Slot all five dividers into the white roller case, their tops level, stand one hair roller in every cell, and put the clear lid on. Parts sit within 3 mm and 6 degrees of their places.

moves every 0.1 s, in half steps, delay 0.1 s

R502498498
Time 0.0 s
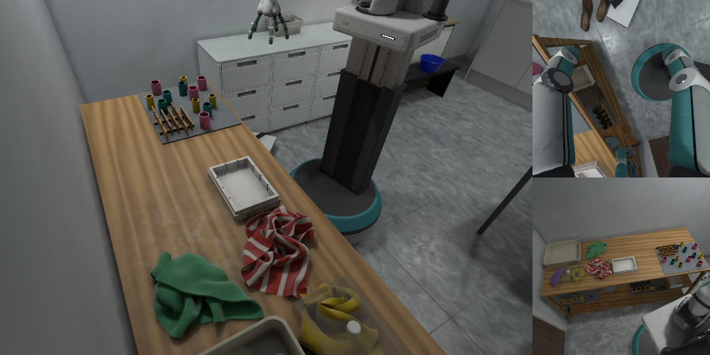C543 R507623628500600500570500428158t500410647i585472647m553573647r447573647l415472647e563480599

Ri502499499l498499499
Ri510497495l490497495
Ri519494490l481494490
Ri518494489l482494489
Ri517495487l483495487
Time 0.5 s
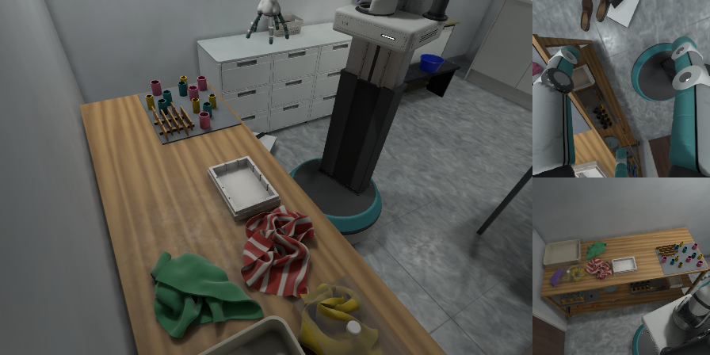C543 R507623628500600500570500428158t500410647i600467640m553573647r447573647l400467640e563480599

hold
Ri509497492l491497492
hold
Ri504498496l496498496
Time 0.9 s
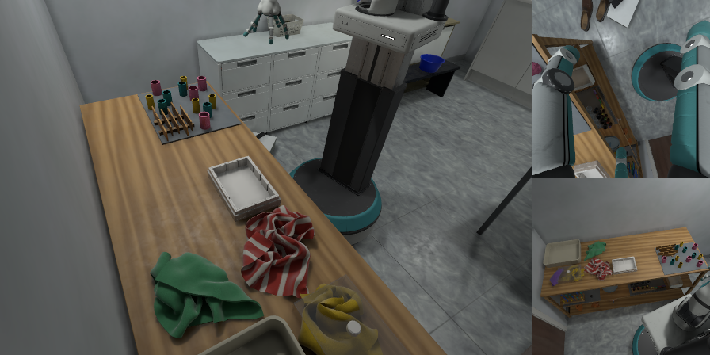C543 R507623628500600500570500428158t500410647i610464632m553573647r447573647l390464632e563480599

R497504492t500504500m498497500r502497500
R491514477500502500500t500507500m496494500r504494500
R482526455500512500500t500510500m494492500r506492500
R472538436500526500500t500510500m494492500r506492500
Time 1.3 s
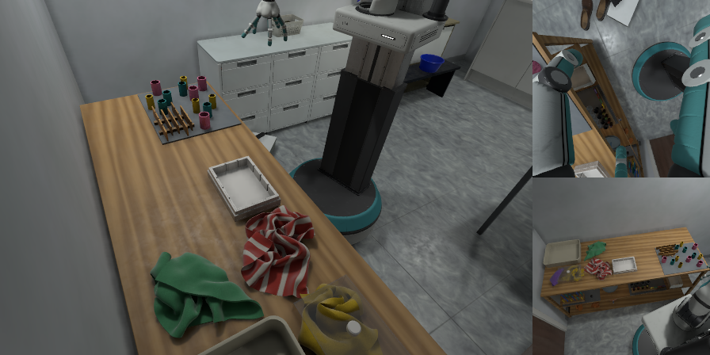C543 R506625625500600500568500427152t500416647i612463630m550568647r450568647l388463630e561480599

R467544425500542500500t500508500m494492500r506492500
R466546421500558502500t500506500m494492500r506492500
R466548419500566502500t500505500m494491500r506491500
R466548421500570502500t500506500m494491500r506491500
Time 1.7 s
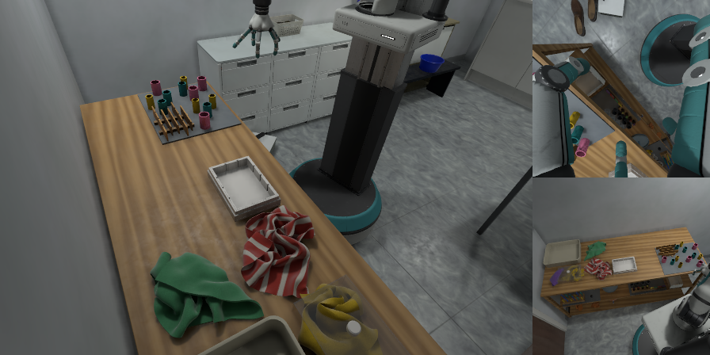C543 R499635609500600500539500408128t500427647i612463629m542558647r458558647l388463629e552485594

R466546421500570500500t500507500m494491500r506491500
R468546421500570500500t500508500m493491500r507491500
R468546423500570502500t500508500m493491500r507491500
R468546423500570502500t500508500m493491500r507491500
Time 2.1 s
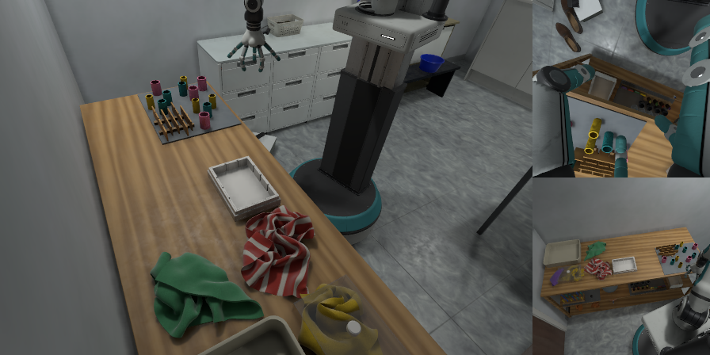C543 R491646592501600501488501401104t500436647i612463629m534547647r466547647l388463629e542493586

R468546423498568502500t500508500m493491500r507491500
R468546423498568502500t500508500m493491500r507491500
R468546423500570502500t500508500m493491500r507491500
R466546421500570502500t500509500m493490500r507490500
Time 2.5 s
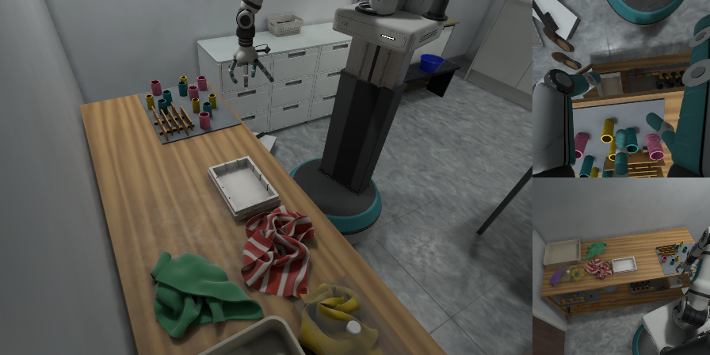C543 R482657573500600501435501424076t500447647i612463629m525535647r475534647l388463629e532506574

R466546421498558502500t500510500m493490500r507490500
R469544425498544502500t500511499m493490499r507490499
R475536440500528500500t500511499m493491499r507491499
R483524458500512500500t500511500m493491500r507491500
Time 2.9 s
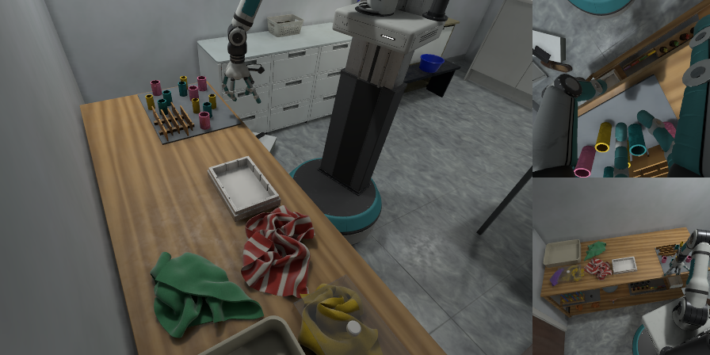C543 R476666559500600501414500449051t500458647i612463629m518524647r482524647l388463629e528514567

R491512475498504502500t500511500m493491500r507491500
Rt500511500m496494500r504494500
R500498500t500511500m497495499r503495499
Rt500511500m498496500r502496500
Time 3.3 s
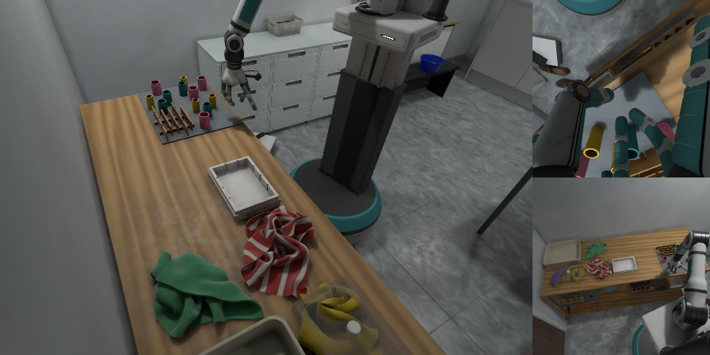C543 R474669554500600500412500452025t500474647i612463629m511515647r489515647l388463629e526519563

Rt500511500
Rt500505497i499501501m496494497r504494497l501501501
Rt500501500i501500500m499499500r501499500l499500500
R504496501t500501500r500501500
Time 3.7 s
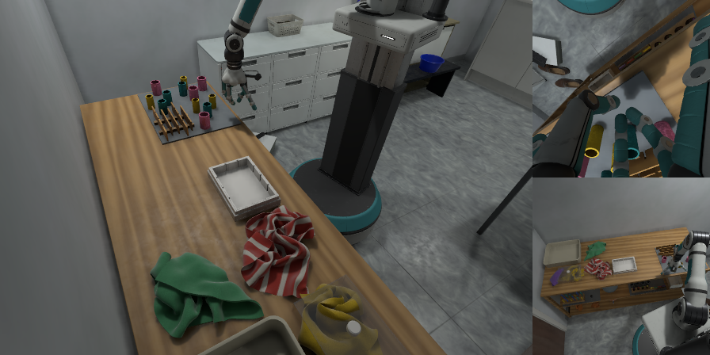C543 R473669554500600500412500452012t500484645i612463630m508510646r492510646l388464630e526519563

Rt500506498i498501501m497497498r503497498l502501501
Rt500500501i499500500m501501500r499501500l501500500
Rt500499500m500500499r500499500
Rt500499501i502499498m501503501r499502501l498499498
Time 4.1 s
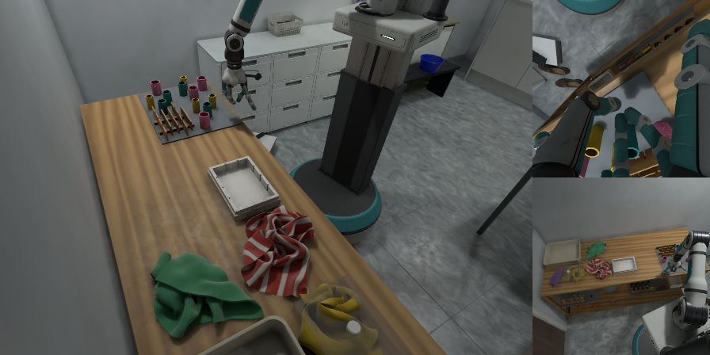C543 R474669554500600500412500452011t500485646i609465633m508510646r492510645l391465633e526519563

Rt500500501r499502501 B501500500
Rm501501501 B505497500
Ri504499496l496499496 B513493500
B522489500
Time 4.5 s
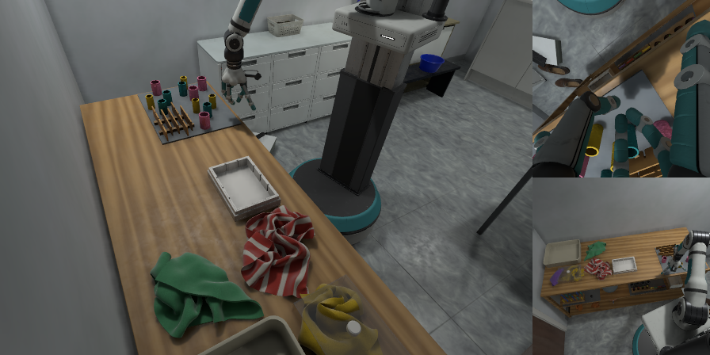C543 R472668554500600500412500452014t500484647i608464633m509512647r491512646l392464633e523519562

B530485500
Ri502499498l498499498 B536482500
B541479500
B545477500
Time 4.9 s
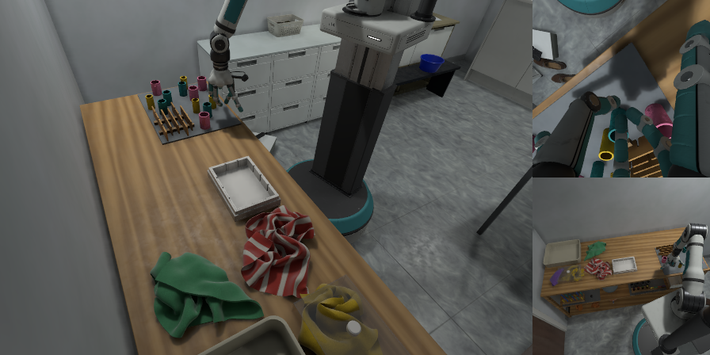C543 R458669549500600500412500452014t500484647i608465633m509512647r491512646l392465633e512519559

Ri504499496l496499496 B548476500
B548475500
Ri503500498l497500498 B547476500
Ri505499496 B544478500
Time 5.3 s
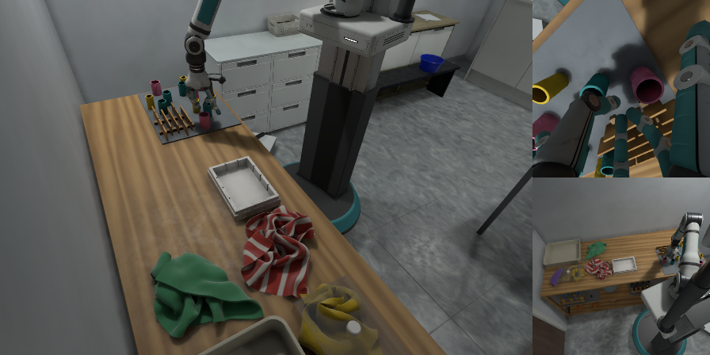C543 R436669542500600500412500452014t500484647i608465633m509512647r491512646l392465633e491519552

Ri504499496l496499496 B540480499
Ri503499497 B534483500
B527486500
Ri504499496 B519490500
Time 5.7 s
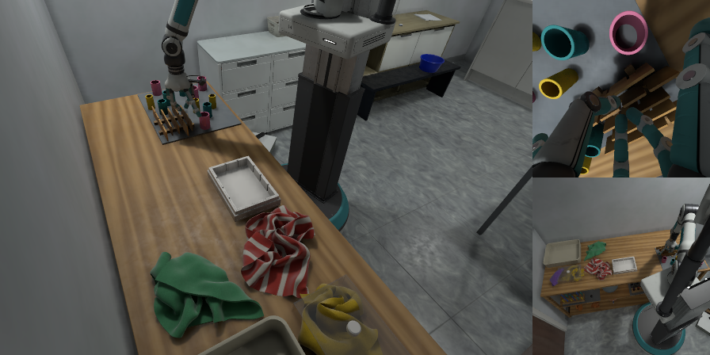C543 R418669537500600500412500452014t500484647i610464632m509512647r491512646l388464630e472518546

Ri503499497l499499499 B510495500
hold
hold
hold
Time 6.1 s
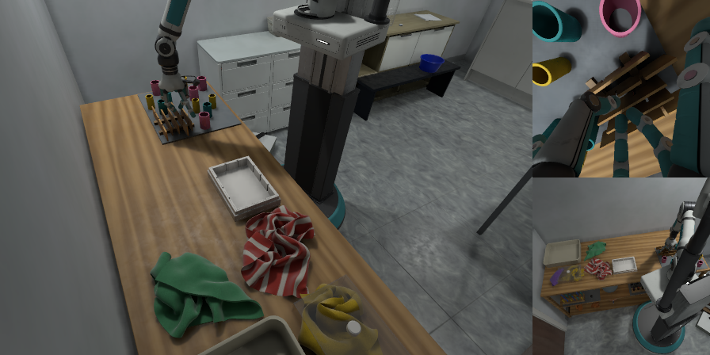C543 R415668536500600500412500452014t500484647i611464631m509512647r491512646l387463629e467518545

hold
hold
hold
hold
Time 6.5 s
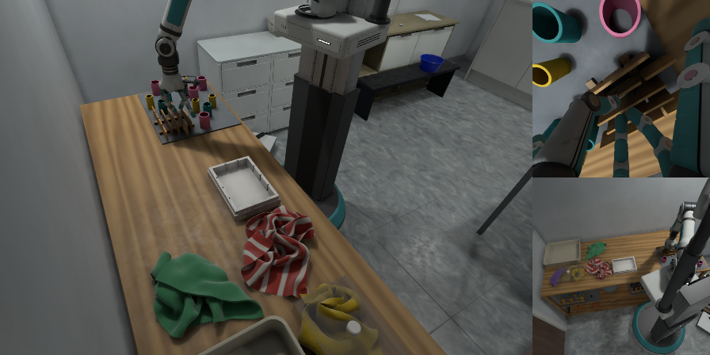C543 R414669536500600500412500452014t500484647i611464631m509512647r491512646l387463629e467519545

hold
R507516505
R509534509
R507542507
R504536502
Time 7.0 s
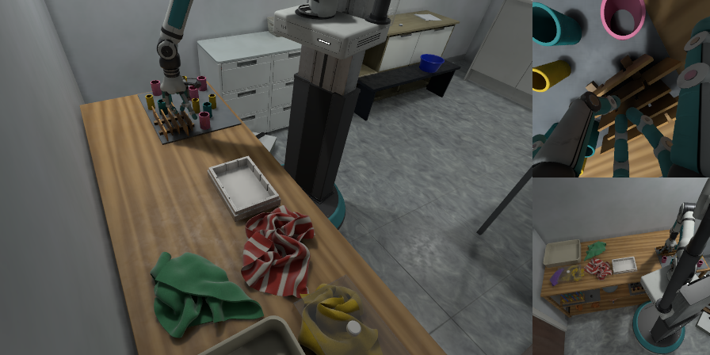C543 R415672537500600500412500452014t500484647i611464631m509512647r491512646l387463629e466521545

R502522500
hold
hold
hold
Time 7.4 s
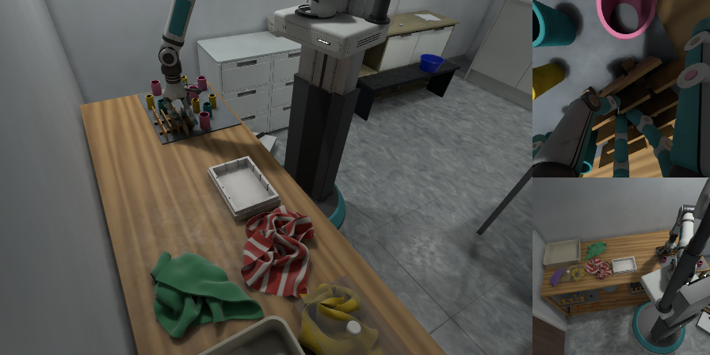C543 R415678537500600500412500452014t500484647i611464631m509512647r491512646l387463629e464526545

hold
R502500500t500504500i502499498m498497500r502497500
R502502500t500506500m497496500r503496500
Rt500506500m497496500r503496500
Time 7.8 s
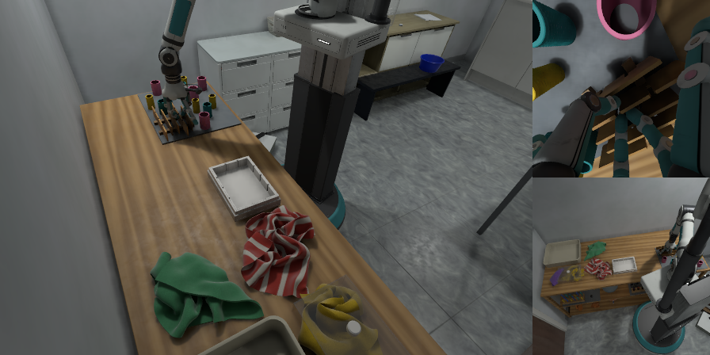C543 R416678537500600500412500452013t500485647i611464631m509512647r491512647l387463629e464526545

Rt500506500m496495500r503496500
Rt500503499m496495500r504495500
Rt500505497m496496497r503496497l501500501
Rt500514490i497501502m492489490r508490491l505502504
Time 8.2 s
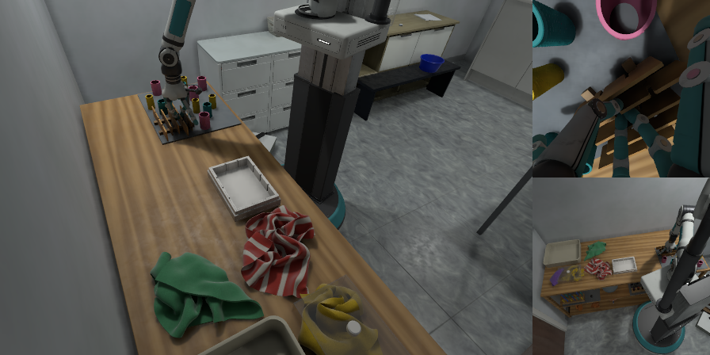C543 R415678537500600500412500452004t500490648i613463629m507508649r493508649l387463629e464526545

Rt500522484i494502505m488484485r512484485l506502505
R502492500t500523483i492502506m487483485r513483485l506502505
R502484500t500522484i495502504l506502505
R504470501t500521485i497501502l506502505
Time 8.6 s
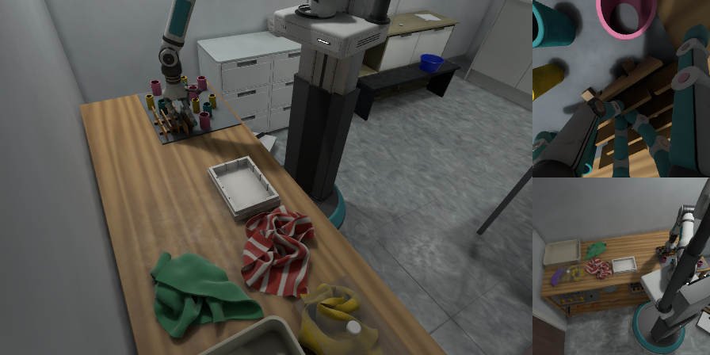C543 R416678537500600500412500452001t500493646i604466637m506508647r494507646l393465634e464526545

R506456497l506502504
R518444482i501500500l506502504
R535442462l506502504
R557456433l507502504
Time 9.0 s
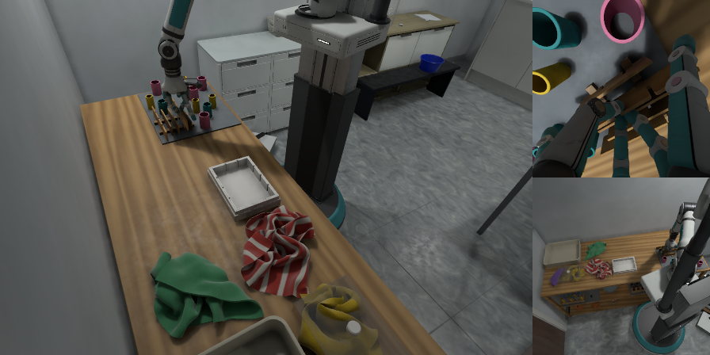C543 R417670536500600500412500452001t500493646i598468642m506508647r494507646l400467639e467518544

R576476411i500500499l507502504
R590490399500500500500i498500501l506502503
R592496395498500502500i496501502l505502502
R592498395i495502503
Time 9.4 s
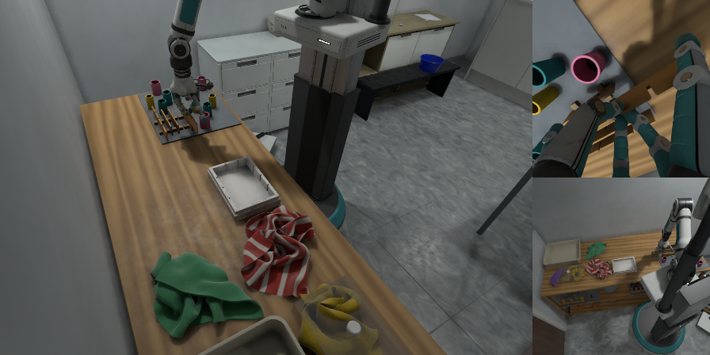C543 R432664518499600500412500452001t500493646i598468641m506508647r494507646l408470644e475509532

R592498395498500502500
R592498395i496501502
R592498395
R592498395498500500500
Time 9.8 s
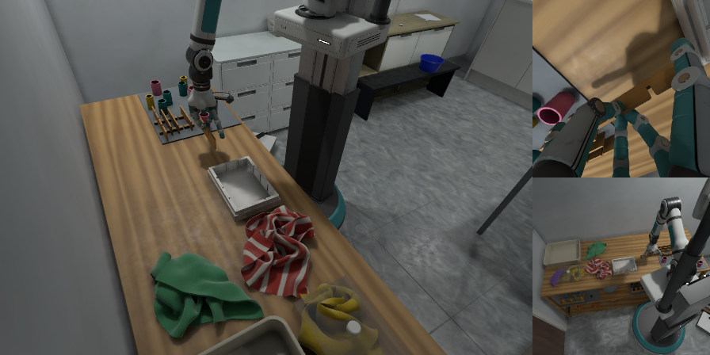C543 R454663492498600500412498452001t500493646i593470644m506508647r494507646l411471645e488506512

R592498395498500502500i497501501m488484487
R592498395
R590500395
R588500396496500499500
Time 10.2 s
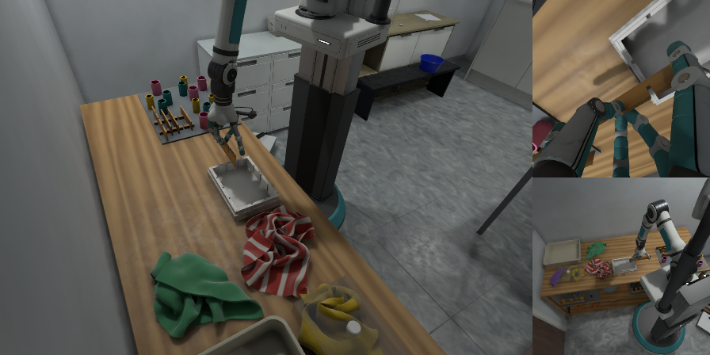C543 R471663472496600499412496452001t500493646i590471645m506508647r494507646l411471645e498506501

R588500400
R576502411498500500500
R562508429
R538518457
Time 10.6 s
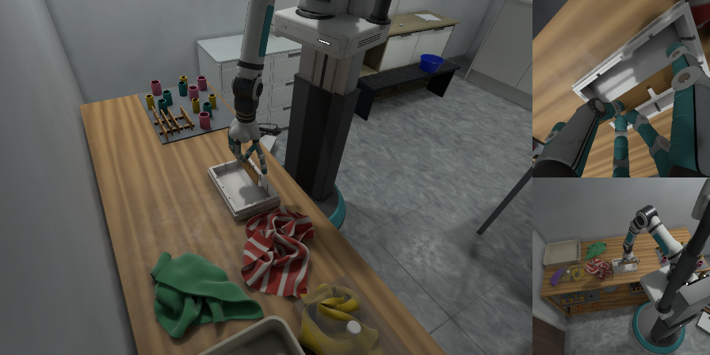C543 R491664448496600499412495452001t500493646i589471645m506508647r494507646l411471645e514510488

R519524478
R507518495r513483485
hold
Rm489485488r512484486
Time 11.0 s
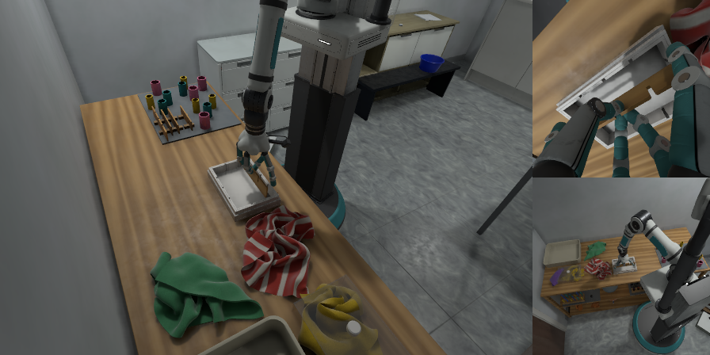C543 R495668443496600498412496452001t500493646i590471645m506508647r495507646l411471645e515514485

hold
hold
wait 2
R498498504
hold
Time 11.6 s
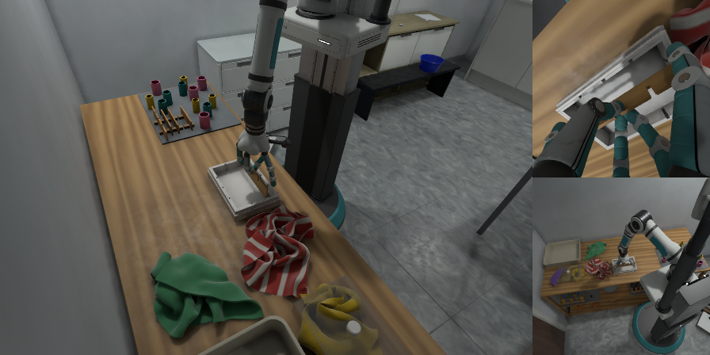C543 R495668443496600498412496452001t500493646i590471645m506508647r495507646l411471645e515513485

hold
hold
R500498502500502500500
R500502502
R498504502
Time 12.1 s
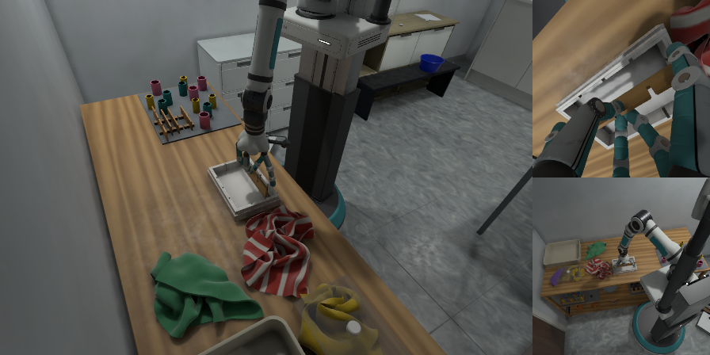C543 R495668443496600498412496453001t500493646i590471645m506508647r495507646l411471645e515514485

R498504502
R500502502
R500504502500500498500
R500506502
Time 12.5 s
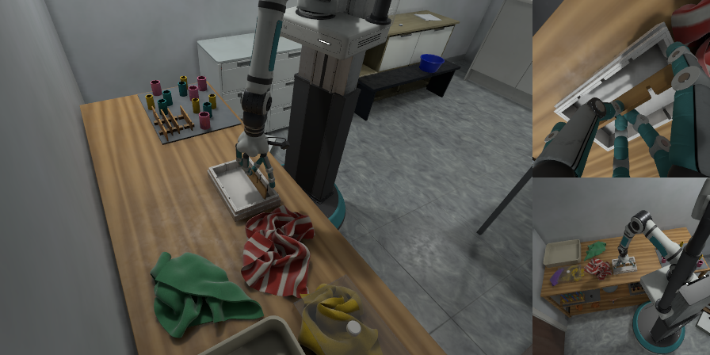C543 R495670443496600498412496453001t500493646i590471645m506508647r495507646l411471645e515515485

R500508502500500498500
R500508502
R499508504500500498500
R498508504
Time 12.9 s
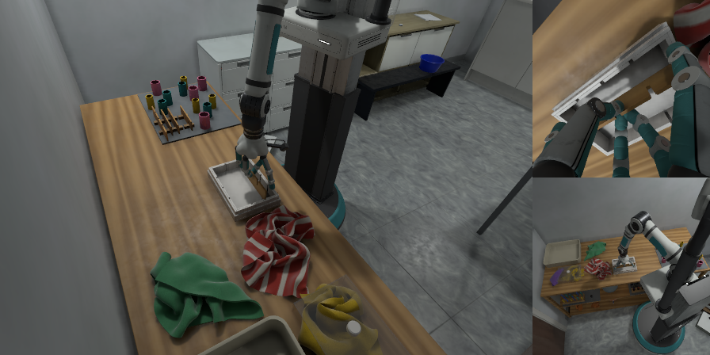C543 R494672443498600499412497453001t500493646i590471645m506508647r495507646l411471645e514517484

R498508502500500498500
R500508502
R500510502
R500508502
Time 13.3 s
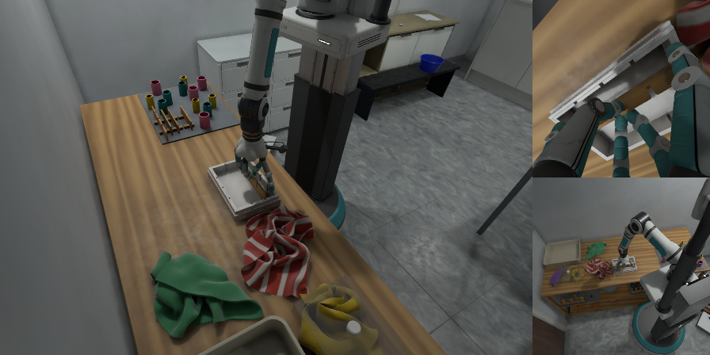C543 R494674443499600499412499453001t500493646i590471645m506508647r495507646l411471645e513519483

R500508502
R500508502
R500508502
R499508504
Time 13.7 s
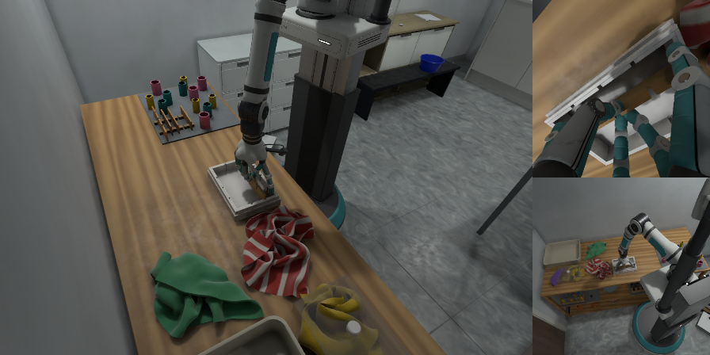C543 R494677443499600499412499453001t500493646i590471645m506508647r495507646l411471645e513521483

R499508504
R500506502
Rt500522484m489486489
hold
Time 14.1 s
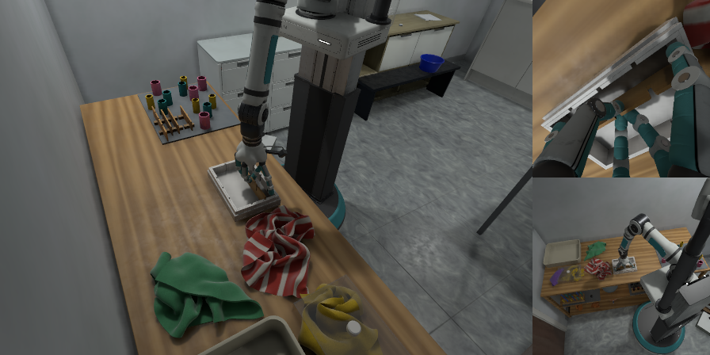C543 R494678443499600499412499453002t500492646i589471645m506508647r494507646l411471645e512522482

hold
Rt500512493m494493495r506491494
Rt500499500m500499500r500499500
Rm501500500r500501500
Rm500501500
Rt500500499m500501499r500501499
Rt500499499i502500499m500501499r499501499l498499499
Rt500496499m502503499r498502499
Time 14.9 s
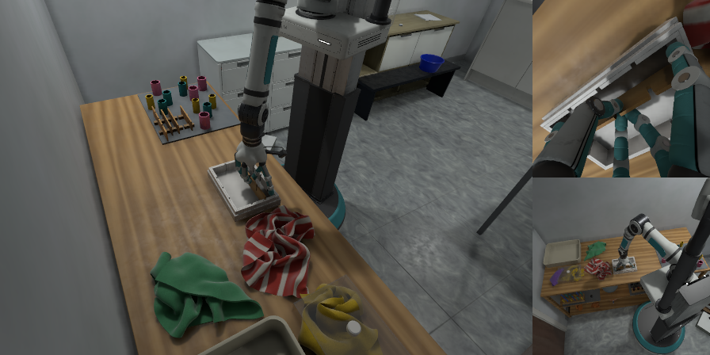C543 R494678443499600499412499453006t500490646i589471645m507509647r493509647l411471645e512523482

Rt500496500r499502500
Ri501499499m501502500
Rt500499500
R502488502i502499499
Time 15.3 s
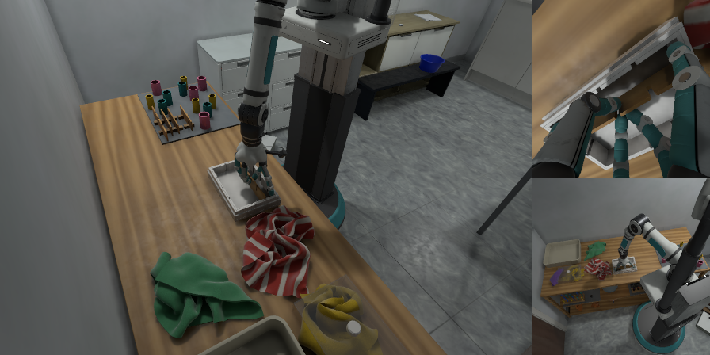C543 R494679443499600499412499453012t500486646i590471644m509512646r492511646l409470644e512523482

R500470502i505498498l496499498
R493456509500502500500i513496493r499501500l489497494
R479452521500506500500t500499501i515495490l487496492
R457462539500518500500i513496491l485495490
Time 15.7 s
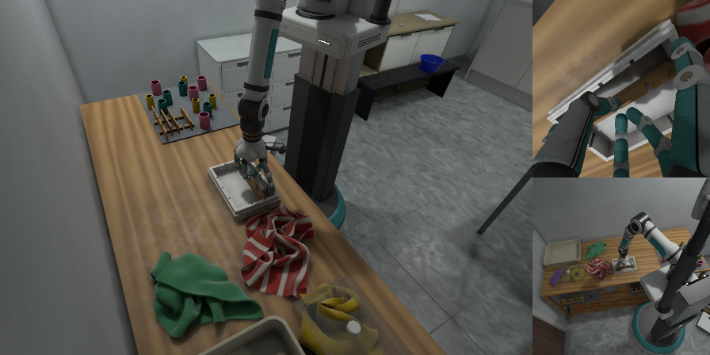C543 R493672444499600499411499454013t500486646i599468640m509512646r492511646l403468640e512516485

R434478558500534500500i510497492l488496491
R423492569500550500500
R425496567500562500500i503499497l496499496
R433498562500568500500i503499497
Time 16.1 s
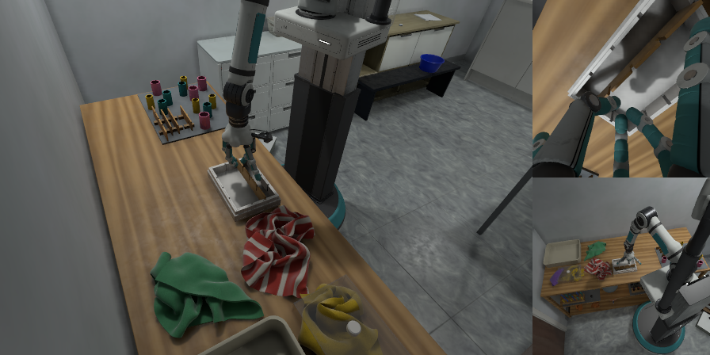C543 R481668455499600499403499475014t500485647i610464632m509512646r491512646l390464631e505513491

R438498559500568500500
R438498557500568500500
R436498556500568500500i503499497
R436498556502570500500
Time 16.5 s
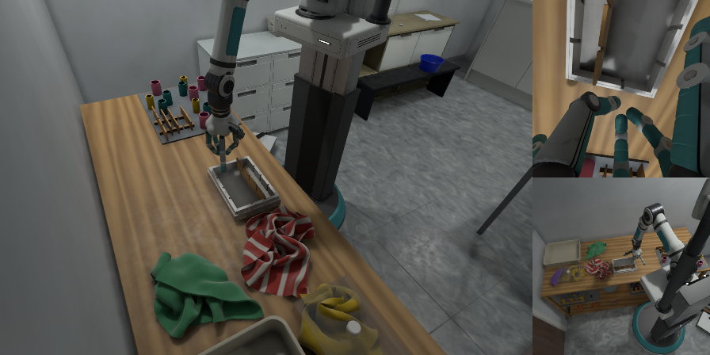C543 R467668467499600500403499526014t500485647i611464631m509512646r491512646l388464629e495512499

R438498557502570500500
R438500555500568500500
R438500555500568500500
R438498557500568500500
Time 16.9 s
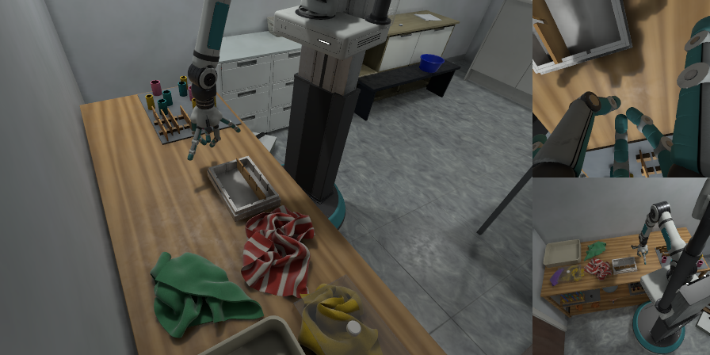C543 R454668479500600500429500571014t500485647i611464631m509512646r491512646l388464629e487513507

R438498557500568502500
R438498555500568502500
R438498555500568500500
R438498557500568500500
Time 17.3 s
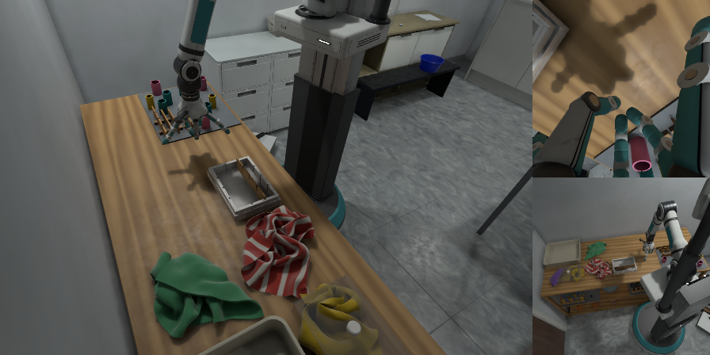C543 R438668492500600500480500598014t500485647i611464631m509512646r491512646l388464629e478515517

R438498557502568500500
R440498555502568500500
R438498555500568502500
R438498557500570502500
